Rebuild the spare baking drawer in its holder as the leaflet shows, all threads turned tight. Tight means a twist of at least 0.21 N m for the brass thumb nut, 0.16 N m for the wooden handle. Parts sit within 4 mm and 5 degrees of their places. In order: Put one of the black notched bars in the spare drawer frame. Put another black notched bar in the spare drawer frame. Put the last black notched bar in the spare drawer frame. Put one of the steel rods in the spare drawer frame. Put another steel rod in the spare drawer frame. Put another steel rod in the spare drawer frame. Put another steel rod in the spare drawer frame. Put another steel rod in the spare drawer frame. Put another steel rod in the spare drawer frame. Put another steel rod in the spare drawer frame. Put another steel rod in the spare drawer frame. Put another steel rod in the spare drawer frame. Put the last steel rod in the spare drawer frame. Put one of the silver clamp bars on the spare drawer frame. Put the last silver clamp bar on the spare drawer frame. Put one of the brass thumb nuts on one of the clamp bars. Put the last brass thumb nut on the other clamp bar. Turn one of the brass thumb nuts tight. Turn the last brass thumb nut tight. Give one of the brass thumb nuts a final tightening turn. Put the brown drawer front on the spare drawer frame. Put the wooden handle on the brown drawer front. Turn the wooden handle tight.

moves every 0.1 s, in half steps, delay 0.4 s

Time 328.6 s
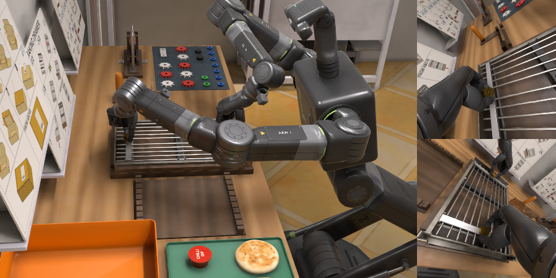C533 R529730616500600500400500506010t515530624i515564624m506545563r490543556l478542550e525659684 L454730607500600500537500407010t517470624i515436625m507455563r490457556l478458551e528695549

L503498500500512500500
L503498500500512500500
L504498499500510500500
L504496499500510500500
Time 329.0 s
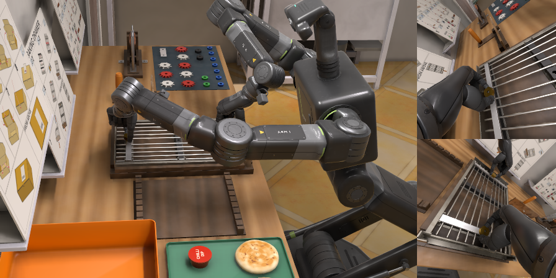C533 R529730616500600500400500506010t515530624i515564624m506545563r490543556l478542550e525659684 L454730607500600500531500405010t517471624i515436625m507455563r490457556l478458551e527696551

hold
R503498500500500500500 L503498500500498500500
hold
R502498499
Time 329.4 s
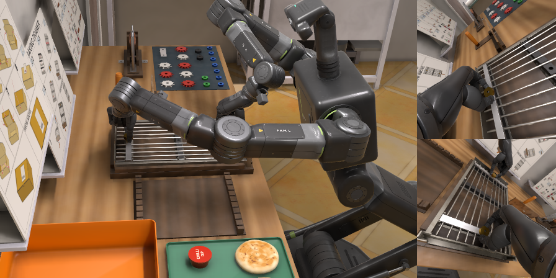C533 R529730616500600500400500506010t515530624i515564624m506545563r490543556l478542550e525659684 L454730607500600500524500403010t517470624i515436625m507455563r490457556l478458551e527696554

hold
hold
Lt496479493i504523492
Lt499496499i501504499
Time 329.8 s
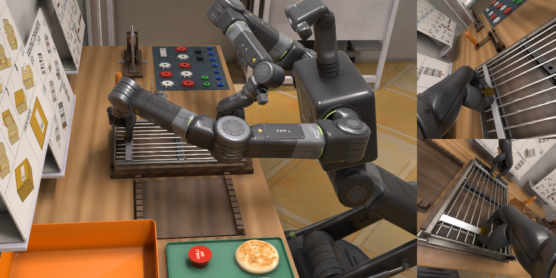C533 R529730616500600500400500506010t516530624i515564625m506545563r490543556l478542550e525659684 L454730607500600501524500403010t517470624i515436625m507455563r490457556l478458551e527696554

Lt500501500i500499500
Rt509535483 Lt500501500i500499500
Lt499502500i500498500
Lt499502500i500498500
Lt499506500i500494500m500501503r500502502l500502502
Lt499505500m500501506r500501504l500501503
Lt499503500r500502507l500501503
Lm500500506r500501506l501501505
